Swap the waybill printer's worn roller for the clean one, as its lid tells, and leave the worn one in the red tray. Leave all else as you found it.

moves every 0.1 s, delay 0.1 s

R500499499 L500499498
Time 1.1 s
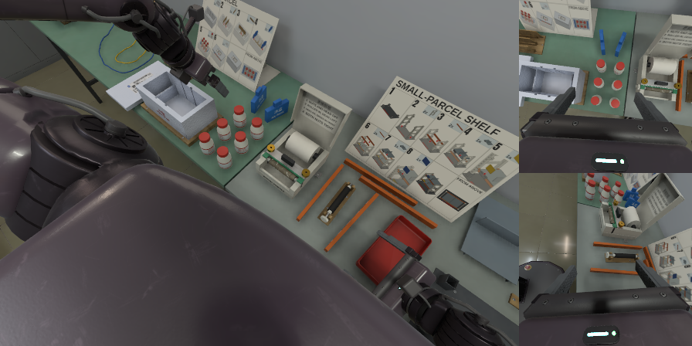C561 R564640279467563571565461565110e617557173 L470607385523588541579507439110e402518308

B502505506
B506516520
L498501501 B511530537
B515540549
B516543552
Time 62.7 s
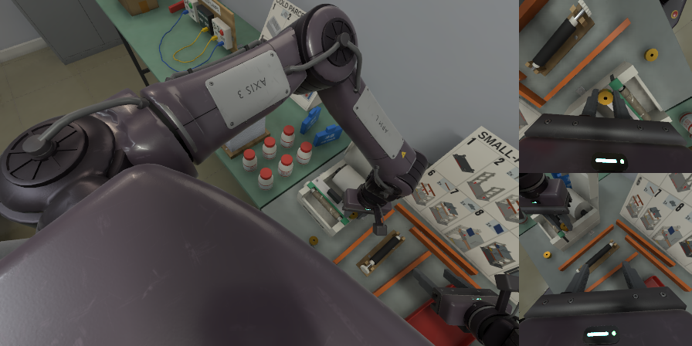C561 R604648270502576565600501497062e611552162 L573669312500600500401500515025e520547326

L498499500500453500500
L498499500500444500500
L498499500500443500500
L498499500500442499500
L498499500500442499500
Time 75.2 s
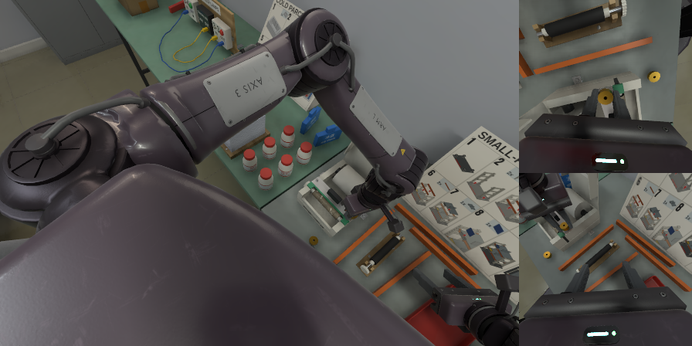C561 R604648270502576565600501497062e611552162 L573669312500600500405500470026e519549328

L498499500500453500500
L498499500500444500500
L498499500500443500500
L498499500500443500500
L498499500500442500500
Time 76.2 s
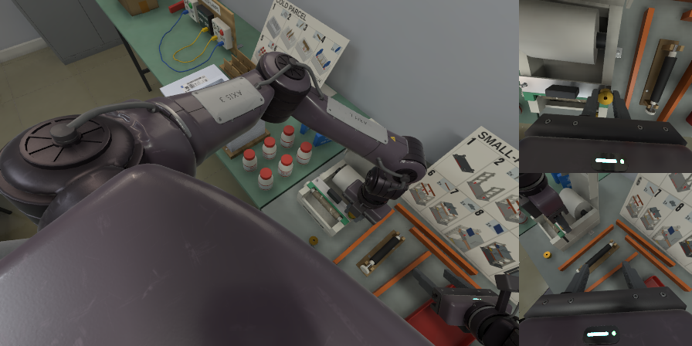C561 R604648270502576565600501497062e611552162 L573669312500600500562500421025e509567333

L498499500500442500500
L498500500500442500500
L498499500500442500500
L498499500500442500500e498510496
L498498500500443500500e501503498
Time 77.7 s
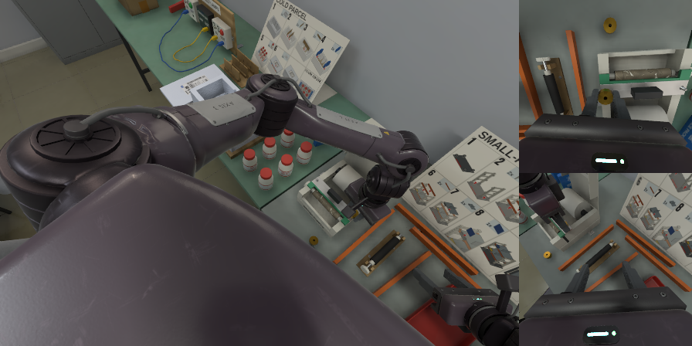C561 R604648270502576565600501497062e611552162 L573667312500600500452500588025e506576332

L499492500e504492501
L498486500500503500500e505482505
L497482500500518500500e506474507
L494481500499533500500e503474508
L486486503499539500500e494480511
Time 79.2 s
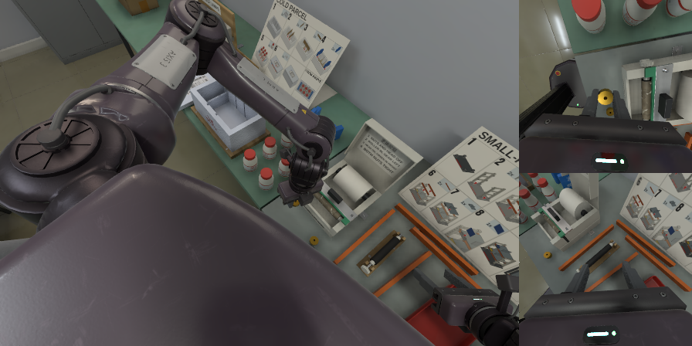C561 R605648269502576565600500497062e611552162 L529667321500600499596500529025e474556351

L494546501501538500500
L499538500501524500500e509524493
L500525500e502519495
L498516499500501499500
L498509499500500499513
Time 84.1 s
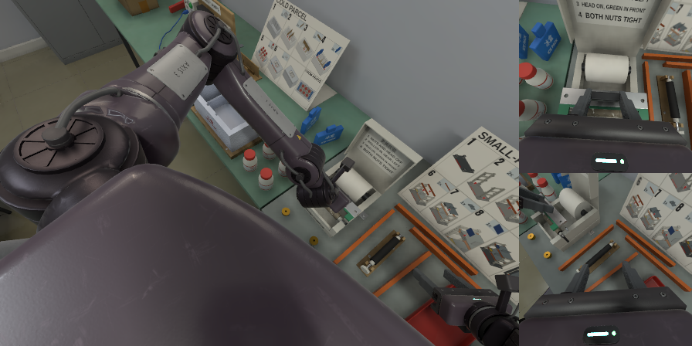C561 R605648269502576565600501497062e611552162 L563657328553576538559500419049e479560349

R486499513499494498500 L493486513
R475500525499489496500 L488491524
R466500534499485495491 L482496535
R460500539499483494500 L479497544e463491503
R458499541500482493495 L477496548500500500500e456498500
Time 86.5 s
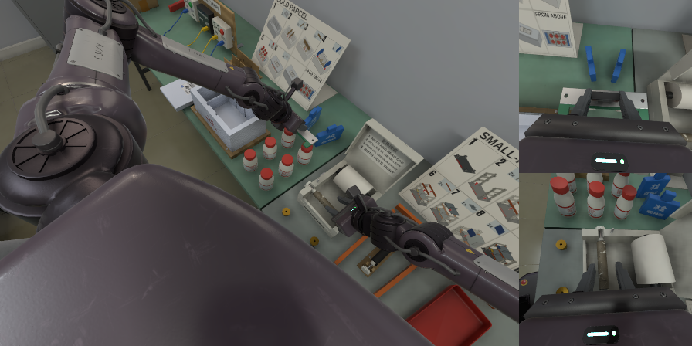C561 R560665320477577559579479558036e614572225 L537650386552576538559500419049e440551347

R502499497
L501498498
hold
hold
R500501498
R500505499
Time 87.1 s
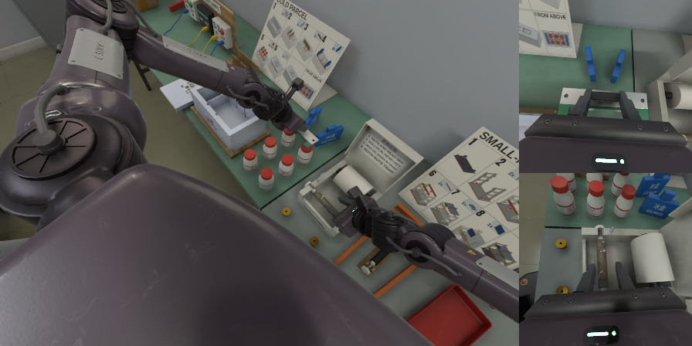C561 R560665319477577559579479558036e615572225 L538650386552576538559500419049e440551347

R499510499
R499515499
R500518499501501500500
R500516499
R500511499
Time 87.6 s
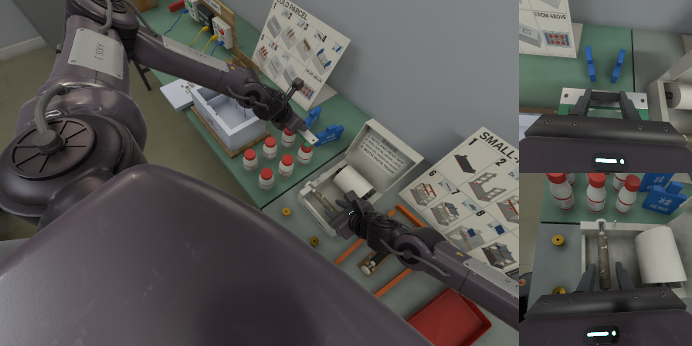C561 R560672319477577560579479557036e613576226 L538650386552576538559500419049e440551347

R500505498
R500501498
hold
R500499499500500500464
hold
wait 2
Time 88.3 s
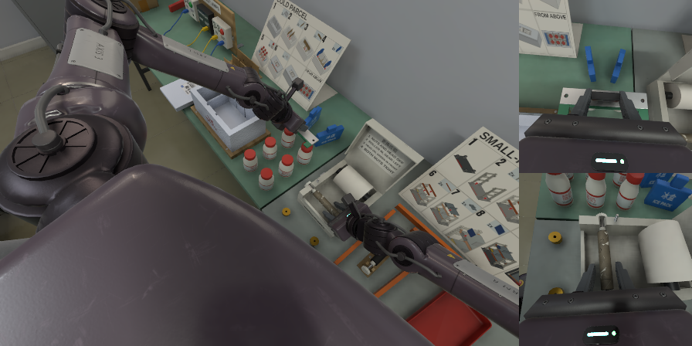C561 R560675319477577560579479557036e611578226 L538650386552576538559500419049e440551347

hold
hold
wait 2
R500492498
R500484498
R500478499 L500498498
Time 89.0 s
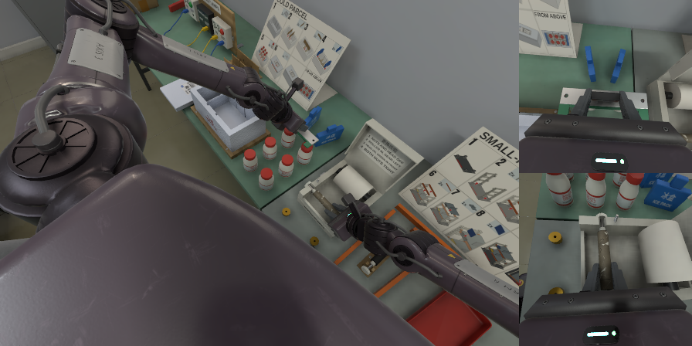C561 R560674319477577560579479557021e612577226 L538650386552576538559500419049e440551347

R500475498
R500473498500501500500
R502474496499501500500
R506478491498504501500
R511482484497509501500e508487488
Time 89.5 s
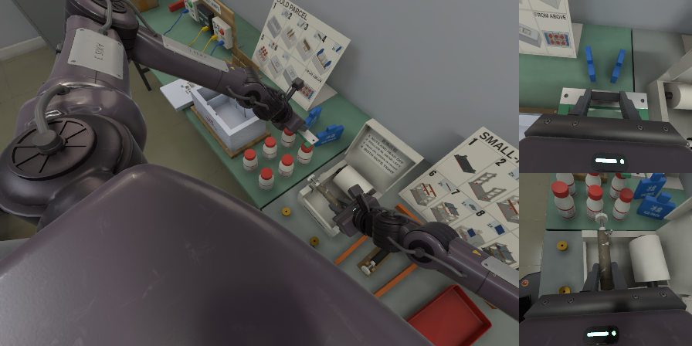C561 R560661318478577559580479557021e616570223 L538650386552576538559500419049e440551347

R519489473495515502500
R526493463493520503500
R531496456492524504500
R533496454493526503500
R534497453494527502500
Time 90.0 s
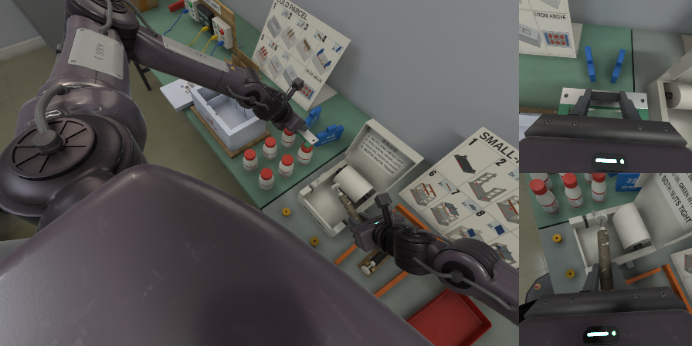C561 R572655303492583555595489530021e620565209 L538650386552576538559500419049e440551347

R534497452496528502500
R534498452497528502500e498491461
R533500453498528501500e496491463
R533502453500529500500e493493462
R534504452502528499500e489493460
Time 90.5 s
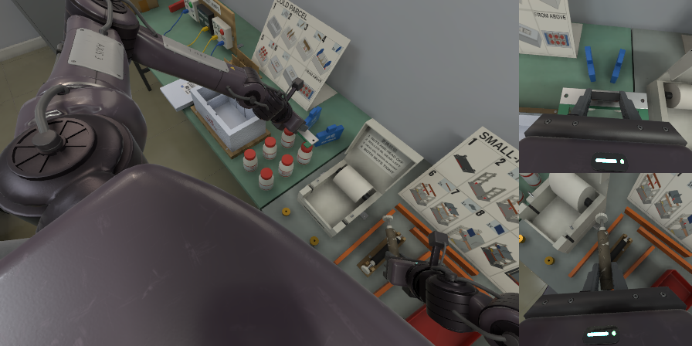C561 R591654277517587546597493478021e620561186 L538650386552576538559500419049e440551347

R534507452503528499500e488492462
R533509453504528498500
R533512453506527497500
R533514454507526497500
R529518459508523497500
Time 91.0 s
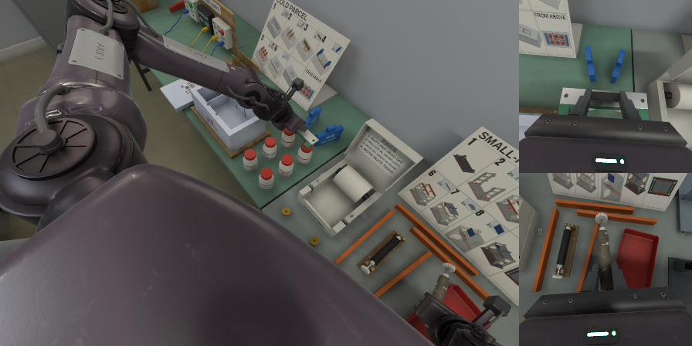C561 R608658254539584537575494434021e613557165 L538650386552576538559500419049e440551348

R523523467507519497500
R513522481504511498500
R504517493
R500509499
hold
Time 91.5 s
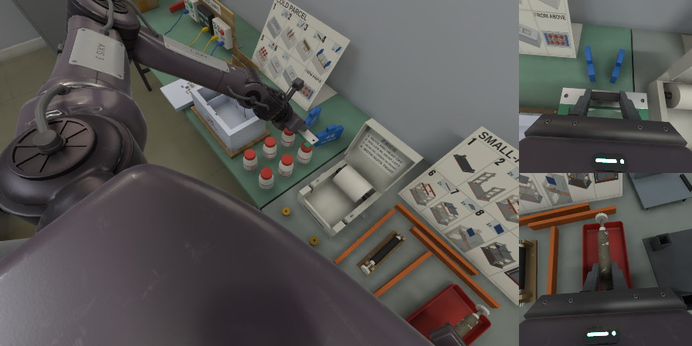C561 R620669237553579530549500413021e612560165 L538650386552576538559500419049e440551348

hold
hold
hold
hold
R499499500
R498499501
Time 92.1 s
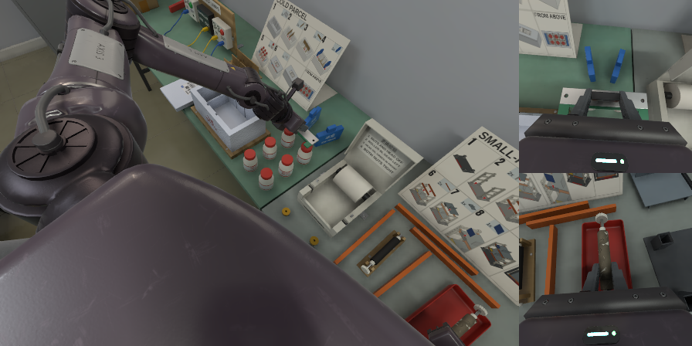C561 R621671237553579530549500413021e612560165 L538650386552576538559500419049e440551348

hold
hold
hold
R499506499501501499500
R499514500
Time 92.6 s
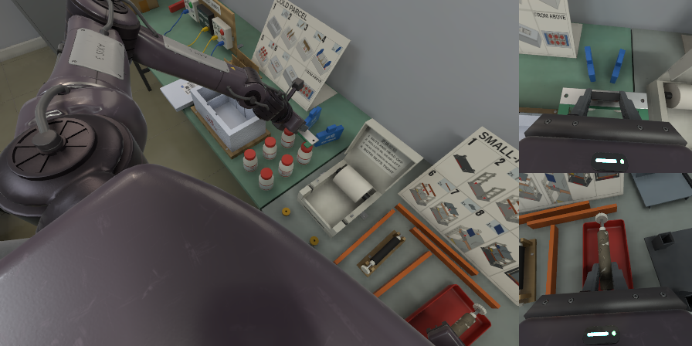C561 R620671237554579530549500413021e612560165 L538650386552576538559500419049e440551348

R500521500
R500525500
R499522500
R499516499
R499511499
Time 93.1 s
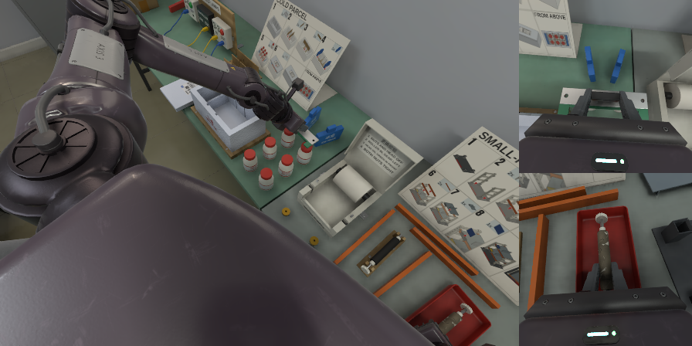C561 R620683237554579530548500412021e613568172 L538650386552576538559500419049e440551348

R499508499500500500517
hold
hold
hold
hold
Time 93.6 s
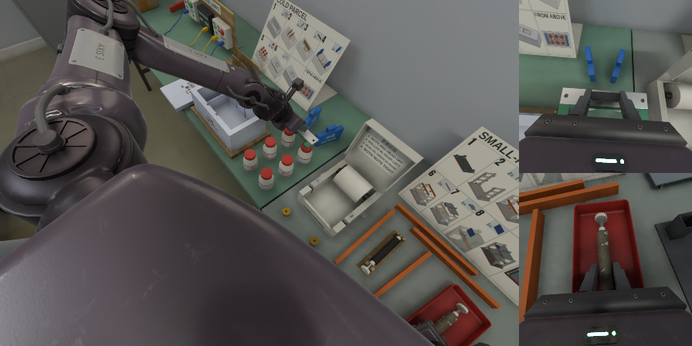C561 R620686237554579530548500412035e614571174 L538650386552576538559500419049e440551348

hold
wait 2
R499491499
R499481499
R499469499
R498460500
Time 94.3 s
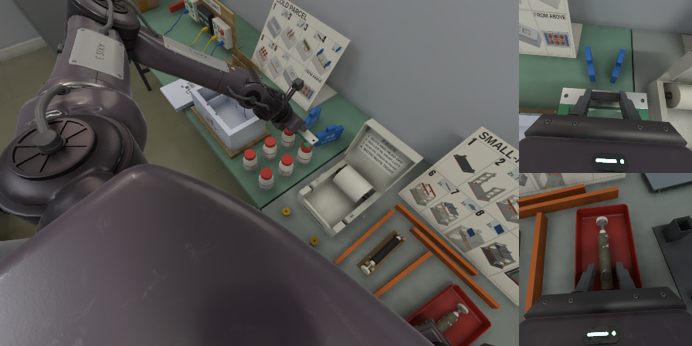C561 R620682237554579530548500412038e613568172 L538650386552576538559500419049e440551348

R497457504500499502500
R495461511500498505500
R490472521501497509500
R486484530501495513500
R485493534500494516500
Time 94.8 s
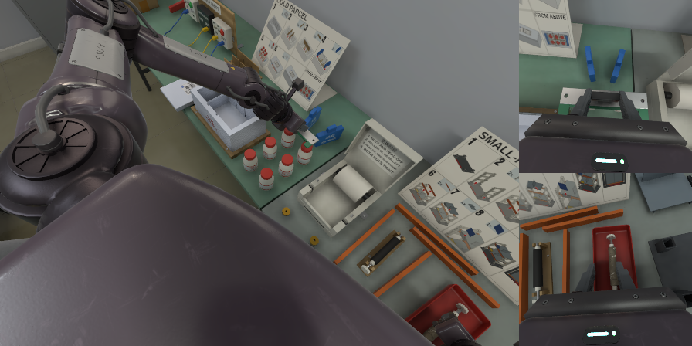C561 R618662243547582532550504414038e611556161 L538650386552576538559500419049e441551348

R484499534500494517500
R483500534501494517500
R483499534501494517500
R482499534501494517500
R482499535501494517500
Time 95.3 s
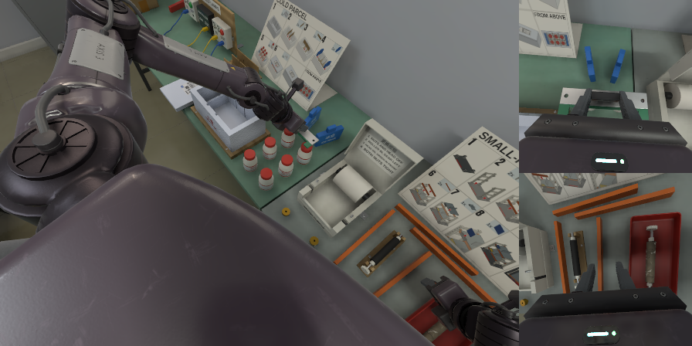C561 R609660263515592537556523420038e616559172 L538650386552576538559500419049e440551348

R483501536502494517500e509507533
R484504535503494516500
R487518527502495513500
R490531518502497509500
R494530508
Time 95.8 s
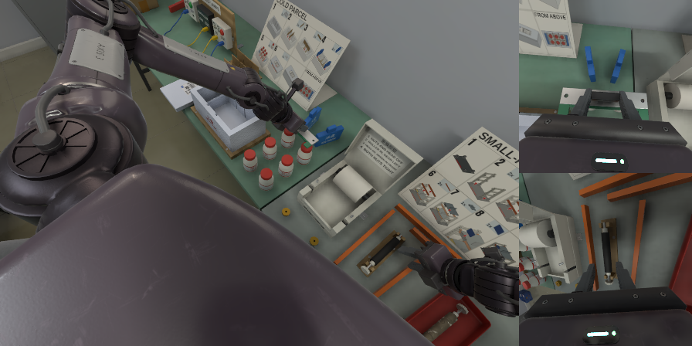C561 R601664282483590540554542427038e620564188 L538650386552576538559500419049e440551347

R498522501501499501500
R500511499
R500503498
R500500499
hold
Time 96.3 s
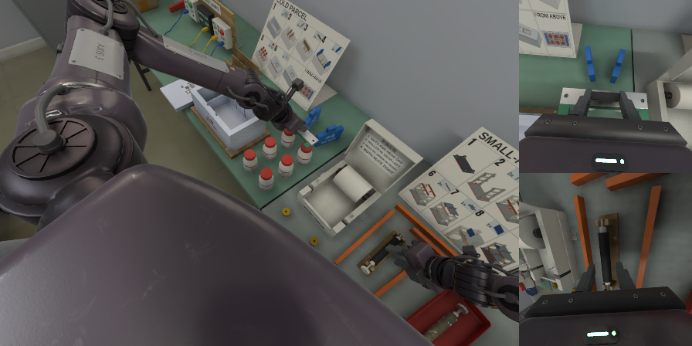C561 R599675284479589541553545429038e619570193 L537650386552576538559500419049e440551347

hold
R499504501
R497510504
R496514506
R496515506
R496513505
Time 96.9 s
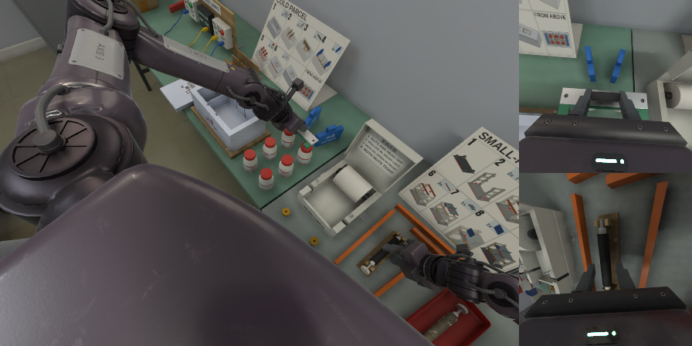C561 R599679286479589541553545429038e618573197 L538650386552576538559500419049e440551348

R497510504500501500500
R499506501
R499501500500500500500
hold
R500499499500500500462
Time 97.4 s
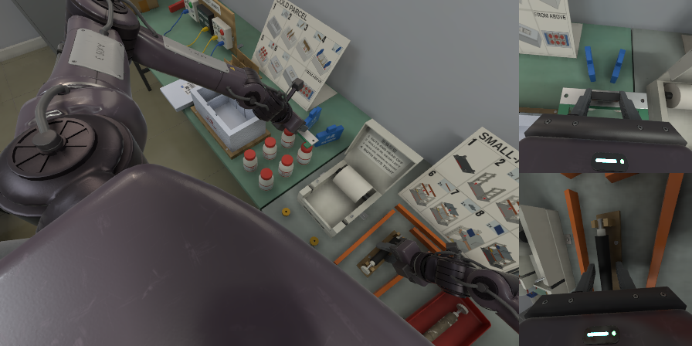C561 R597684288479589541553545428038e617576200 L538650386552576538559500419049e440551347

hold
hold
hold
hold
hold
hold
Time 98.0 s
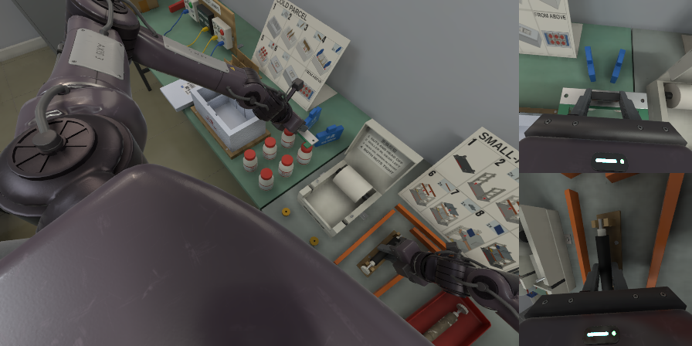C561 R597684288479589540553545428022e617576200 L538650386552576538559500419049e440551347

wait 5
R500499498
hold
hold
R500492499
R500485499
R500481499
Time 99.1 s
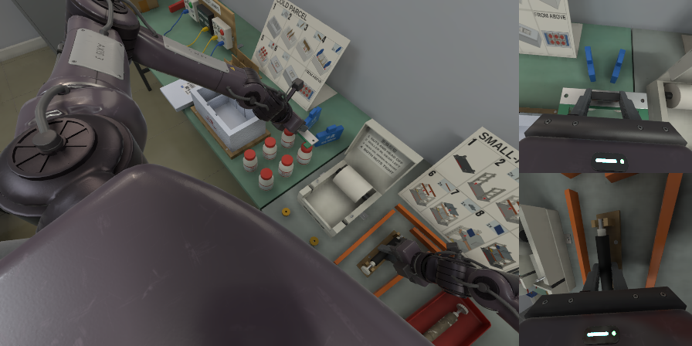C561 R597683288479589540553545428021e617575199 L538650386552576538559500419049e440551347

R500478498499502500500e505488498
R500473500498507500500
R499471500497511499500
R497473502497514499500
R493478506497515499500
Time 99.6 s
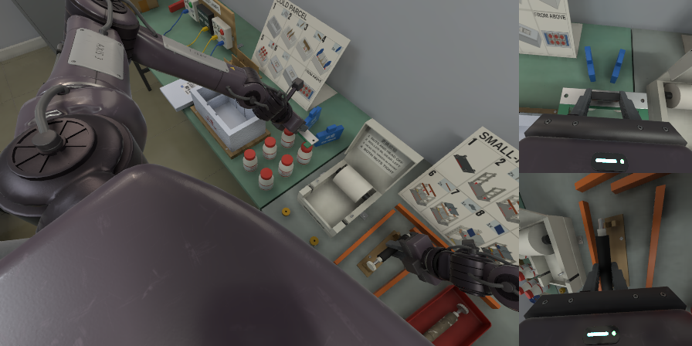C561 R598671288482590540548543423021e619569196 L537650386552576538559500419049e440551347

R489486509497517499500
R485491513497518498500
R481495516497520498500
R478497518498521498500
R478498518500522498500
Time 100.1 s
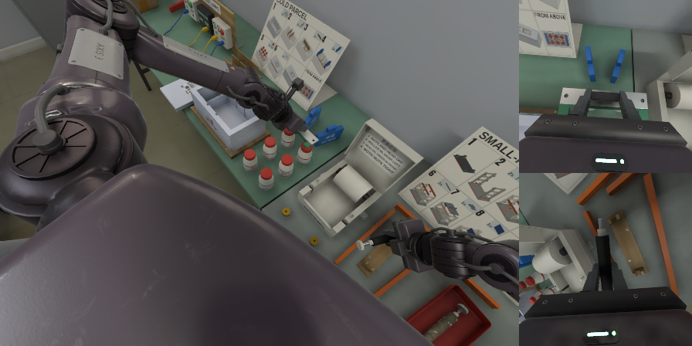C561 R591662294499593537518537409021e619571203 L538650386552576538559500419049e440551347

R478498518500523498500
R478499517501522498500
R478499518502522497500e481516540
R478498518503522497500
R478497518503522497500
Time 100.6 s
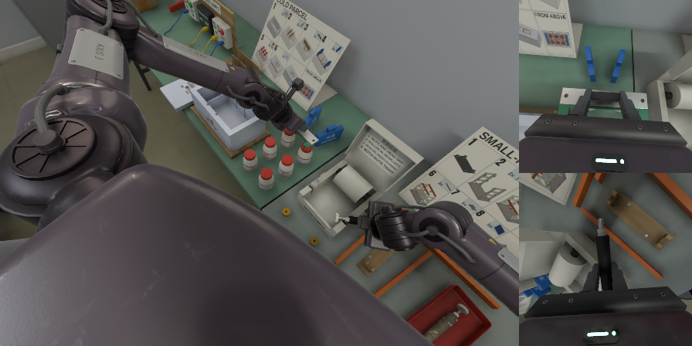C561 R579662305519592534480538410021e612580222 L538650386552576538559500419049e440551347

R478498517504522497500
R478498517505522496500
R478498517506521496500
R478498518507521496500
R478500518508520496500
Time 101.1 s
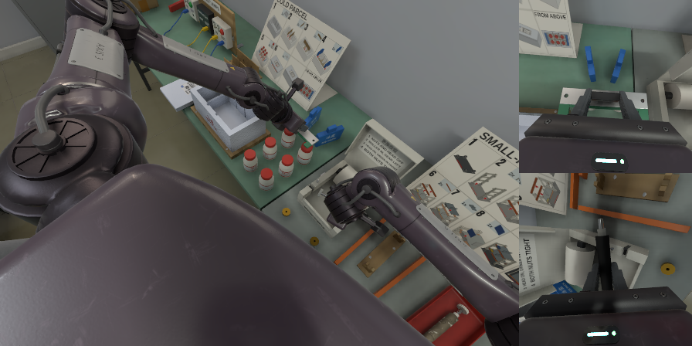C561 R567661316538588530448547428021e593591241 L538650385552576538559500419049e440551347

R479504516509518497500e460513515
R486509509506513498500e476511505
R494514502503507499500e491504501
R499514500502502499500e501498502
R501512498
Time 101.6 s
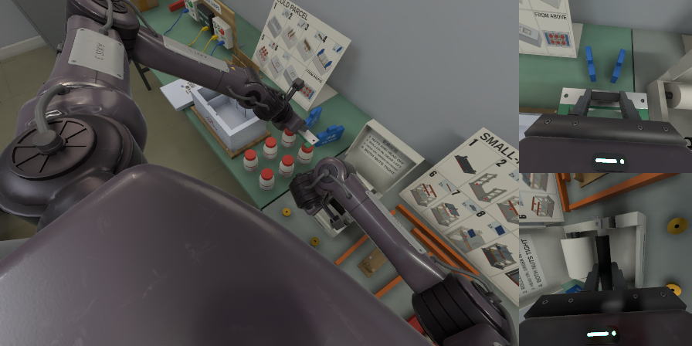C561 R558666323551582526434557451021e576597248 L538650385552576538559500419049e441551347

R501506499
R500501499
hold
hold
hold
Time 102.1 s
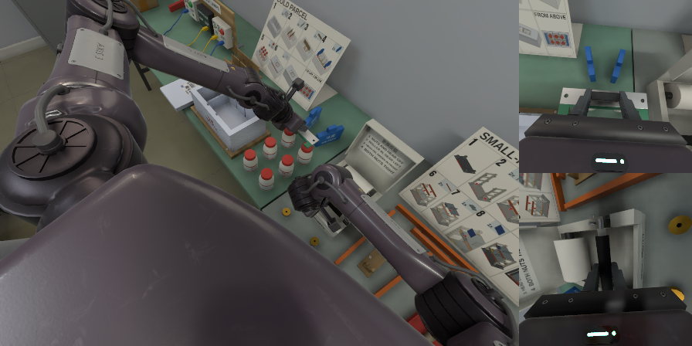C561 R558669324551582527434557452021e577596248 L538650385552576538559500419049e441551347

hold
hold
R500498498
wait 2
R500503498
R501507498500501500500
R501507498
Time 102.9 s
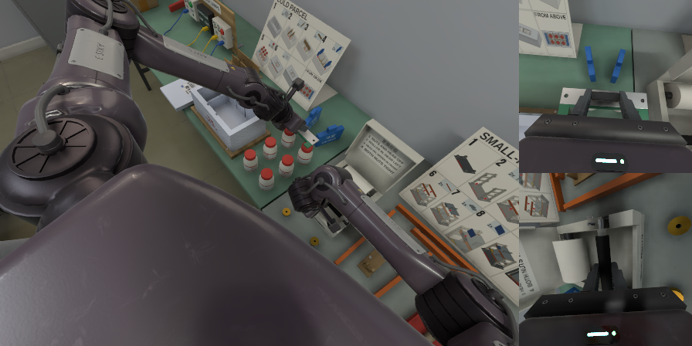C561 R558670323551582527434557452021e577596248 L538650385552576538559500419049e441551347

R500507499
R500508498
R500507498
R501507498
R500507498500501500500
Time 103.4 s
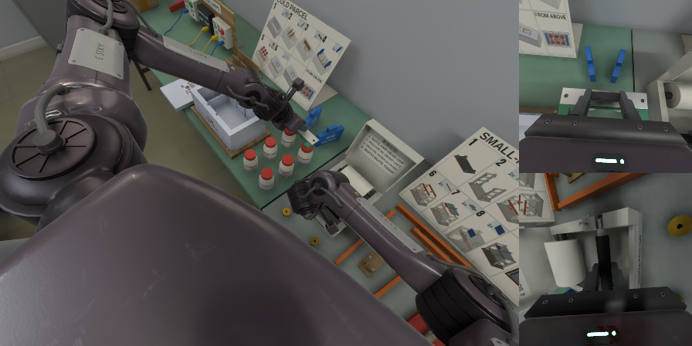C561 R558675323551582527434557451021e577596249 L538650385552576538559500419049e441551347

R500503499
hold
hold
hold
R500500498500501500510
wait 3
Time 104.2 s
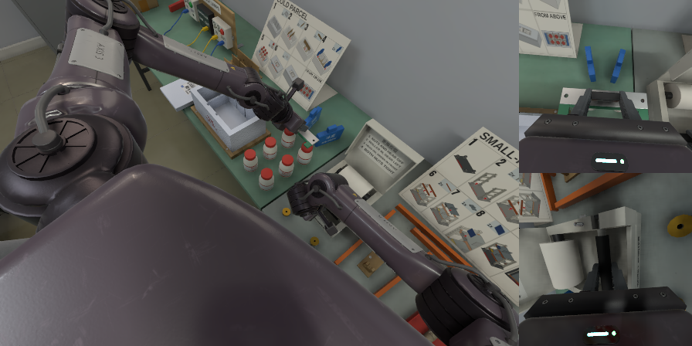C561 R558676323551582527434557452021e577595250 L538650385552576538559500419049e441551347

hold
hold
hold
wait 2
R500499499
R498496498
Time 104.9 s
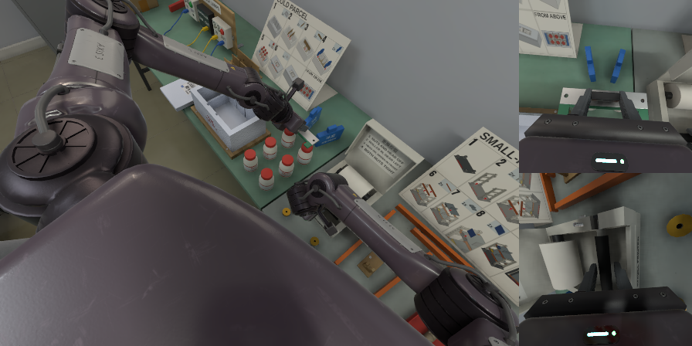C561 R558676323551582526433557452031e576596250 L538650385552576538559500419049e441551347

R495490496
R491483493
R487477490499499499500
R495474487497495498503
R510475485495490497500e504516476
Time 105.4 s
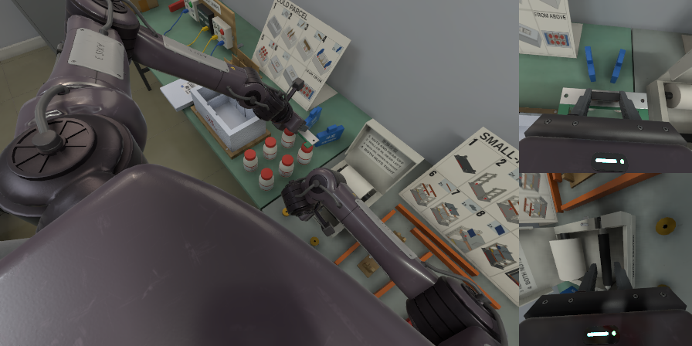C561 R554668320551582526435557450031e574599247 L538650385552576538559500419049e441551347

R527475482493485495506e513517466 L502499495
R539474478491481494500e518515461 L506499488
R544475476490478492510e521511459 L510499476
R544477474489476491500e523505461 L515499463
R541480473489476491503e526498463 L519500455
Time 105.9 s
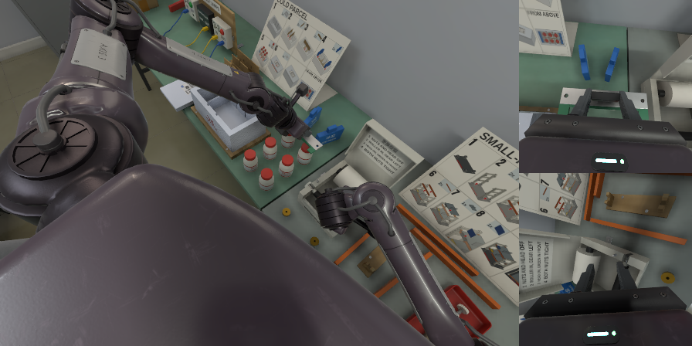C561 R572655310550581531463553424041e581608227 L541650378552576538559500419049e442551347

R538485472489477491500e532489465 L521500451
R537489472489477491504e540478468 L523500449
R536490472489476490500e549464469 L523499448
R535491471489476490504e553449469 L522500448
R534492470489477490500 L523500448
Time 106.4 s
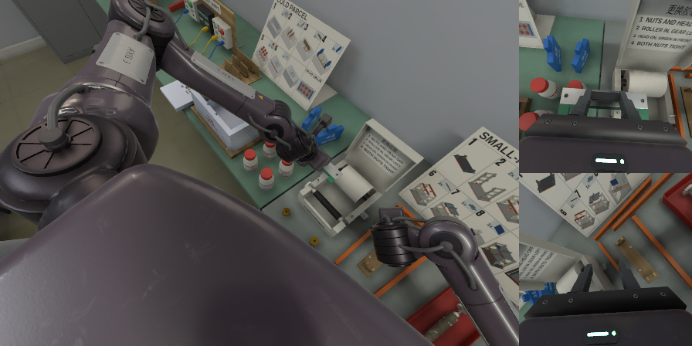C561 R593648295549579537511536408052e600599207 L553650351552576538559500419049e453555350

R534492469489477490503 L521502450e540514498
R534492469490477490500 L519506454e539516496
R533492470490478490504 L515510465e532517494
R533492471490478489500 L507516480
R527493477492481490500 L502518492
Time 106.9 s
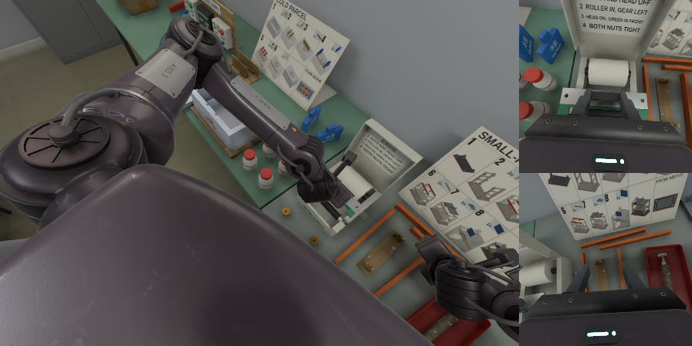C561 R611643279547578542555512417059e617568186 L563654328552576538559500419049e471563350

R519494484494486493500 L499516499
R510497491496492496500 L498511500
R503499497499497498500 L498504501
hold
L499499500
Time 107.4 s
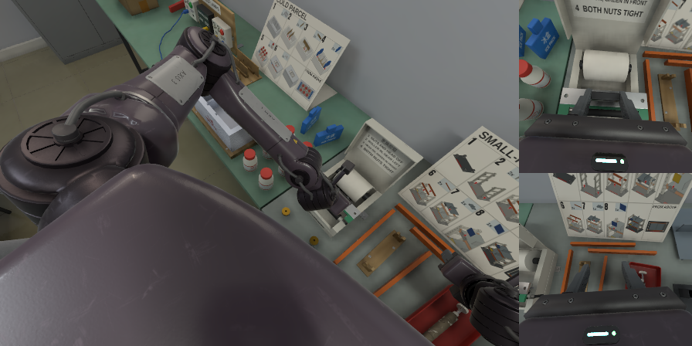C561 R619642273546577545570500428059e616559172 L564661327552576538559500419049e475566348

hold
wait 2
R497500501e503498506 L498499500
Re503498506
L498499501
hold
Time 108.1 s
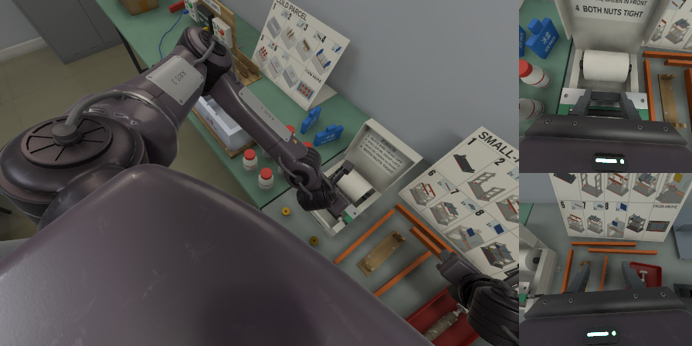C561 R619642273546577545570500428059e616558173 L564661327552576538559500419049e475566348

hold
L498503499
L498506499
L499507499
L499507500
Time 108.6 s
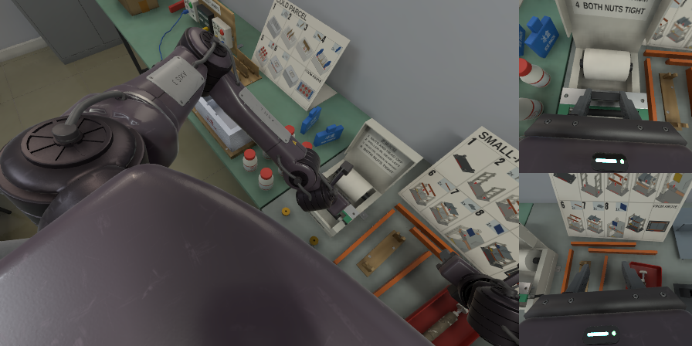C561 R619642273546577545570500428059e616558173 L563662328552577538559500419049e476566348

L498508500
L498507500
L498507499
L499505499
L499503499
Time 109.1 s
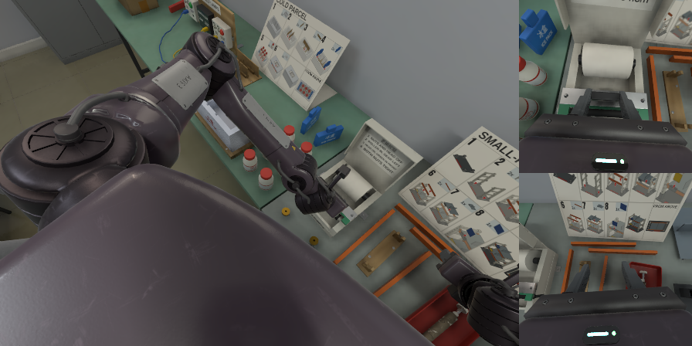C561 R619642273546577545570500428059e616558173 L563667328552576538559500419049e477568347

hold
hold
L498500500500500500515
hold
hold
hold
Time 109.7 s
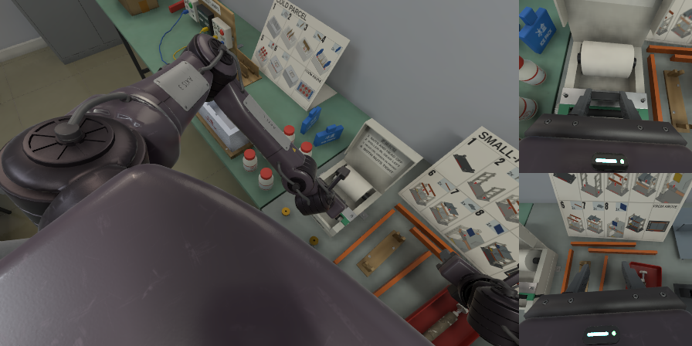C561 R619642273546577545570500428059e616558173 L563668328552576538559500419050e478568347

L499499500
hold
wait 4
L498499499
L495494497
L491488495499500500500
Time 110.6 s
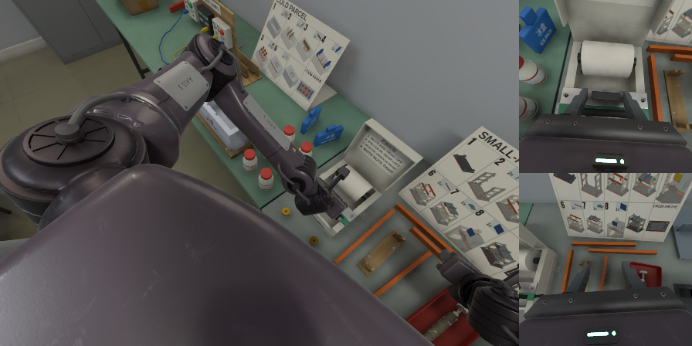C561 R619642273546577545570500428059e616558173 L563668327552577538559500419064e478568347

L485484492496497500500
L480484490493493500494
L476490492489491503500
L473497496487490507489
L472501498486490510500
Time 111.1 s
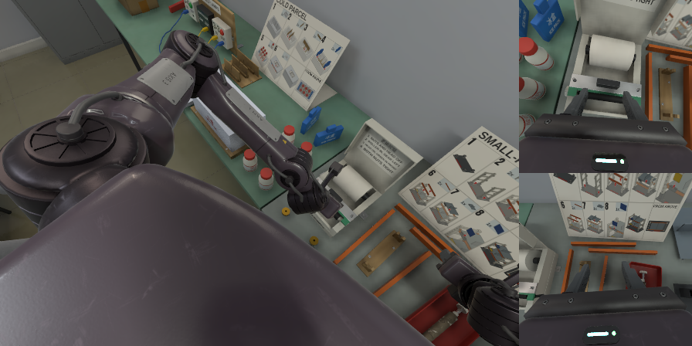C561 R619642273546576545570500428059e616558173 L555661323547581534566493425062e468568349

L472502498486490511495e494501500
L472502498486490512500
L472502497487489512495
L472502497488489512500
L472502497488489512496
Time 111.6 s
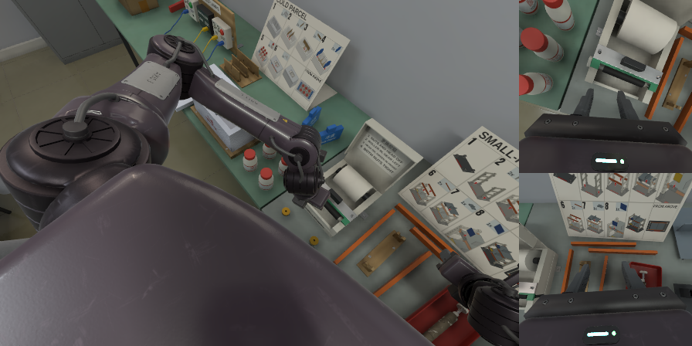C561 R619642273546577545570500428059e616558173 L539662322524596517581490442043e462569348

L472507497489489513500
L474515497490489512500
L482528497493489508500
L491537499497489504500
L496531499499489502500
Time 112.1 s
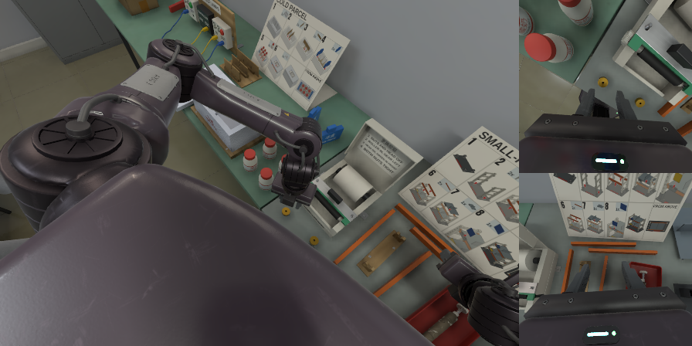C561 R619642273546577545570500428059e616558173 L526669321501600501593499462039e462571347

R499499499 L498519499500490500500
L499509500500494499500
L499502500500498500500
hold
hold
